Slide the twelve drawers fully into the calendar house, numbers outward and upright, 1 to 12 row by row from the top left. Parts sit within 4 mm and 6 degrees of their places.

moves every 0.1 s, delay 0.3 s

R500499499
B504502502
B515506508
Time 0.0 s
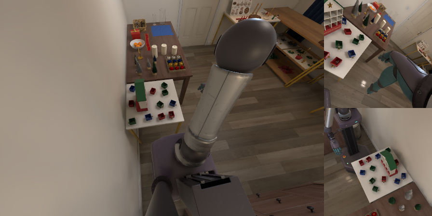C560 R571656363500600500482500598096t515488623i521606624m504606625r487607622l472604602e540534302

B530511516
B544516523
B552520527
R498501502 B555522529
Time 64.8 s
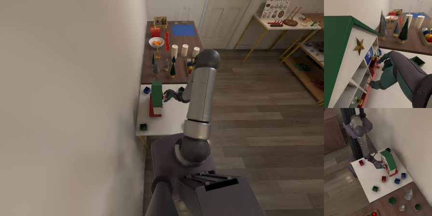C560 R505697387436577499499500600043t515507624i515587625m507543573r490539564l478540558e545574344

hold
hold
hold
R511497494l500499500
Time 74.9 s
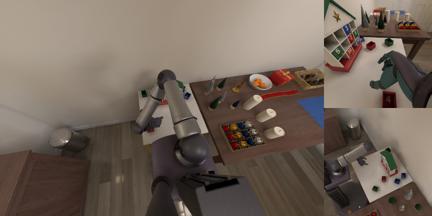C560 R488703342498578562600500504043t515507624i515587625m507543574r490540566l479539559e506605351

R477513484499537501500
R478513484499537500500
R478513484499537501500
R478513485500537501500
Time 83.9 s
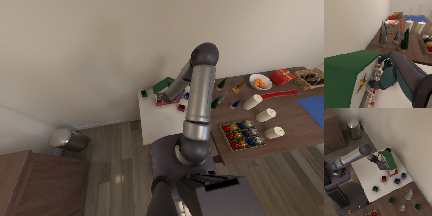C560 R530684393489577563598500518044t515507624i515587625m506544574r490541565l479539559e540566340

R504500485
R513503481500496500500
R526509483500488500500e525502497
R539516493500479500500
R548522505499473500500
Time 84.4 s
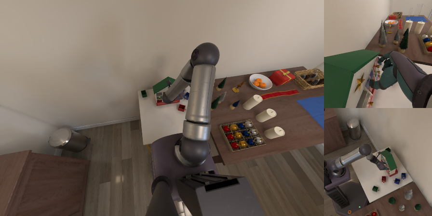C560 R530684390489577563598500518044t515507624i515587625m506544574r490540566l479539559e540566340

R549524517499469500500
R546523528499469500500
R541522533499470499500
R535519537499473499500
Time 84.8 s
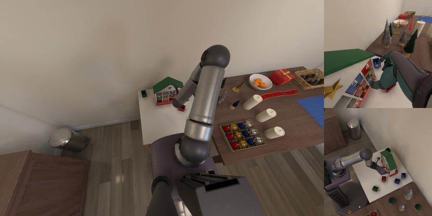C560 R541689389475577559592500539044t515507624i515587625m506544574r490540566l479539559e550567339

R529517539499476499500
R523515542499478499500
R518515547499478499500
R514517554500478499500
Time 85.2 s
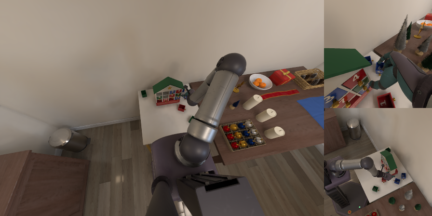C560 R553696399458578547575500566044t515507624i515587625m506544574r490540566l479539559e567573336

R512517553500479499500
R509515546500483498500
R506512538500487498500
R502511533500489499500
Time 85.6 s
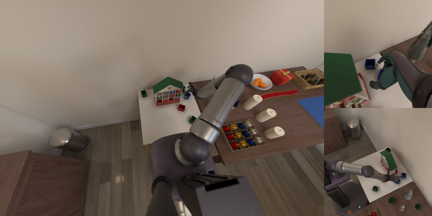C560 R557701412449578536559501581044t515507624i515587625m506544574r490540566l479539559e579583333

R502511532501490499500e537591469
R505515534501491499500e524609468
R507519534501491499500e502607478
R506526524500493499500e488588488
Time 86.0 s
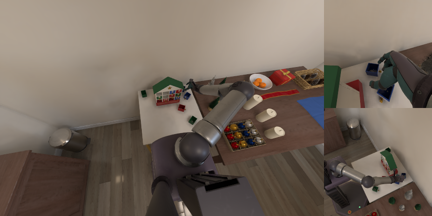C560 R558707426444579525541501591044t515507624i515587625m506544574r490540566l479539559e593602328

R504529512e484560495
R501522503500498500500e488533499
hold
hold
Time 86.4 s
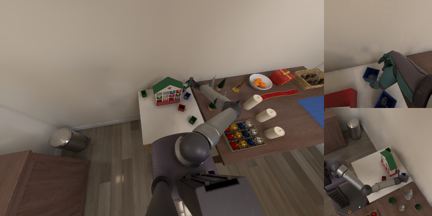C560 R560714436443580519533500595044t515507624i515587625m506544574r490540566l479539559e597635320

hold
R499499500
hold
hold
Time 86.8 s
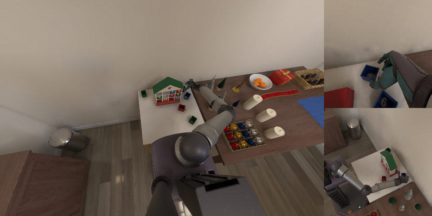C560 R560718437443580519532500595044t515507624i515587625m506544574r490540566l479539559e594644319

hold
Re500492504
Re500487507
Re500483509
Rt500504500i500495500e499485508
R499504499
